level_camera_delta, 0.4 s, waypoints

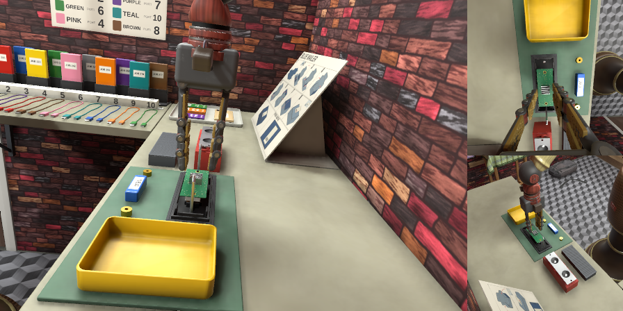R -36 197 508, -1 100 0, -100 -1 -3, 35. Camera 286, 4 35 94, 99 -12 0

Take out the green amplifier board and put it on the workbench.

R499518500
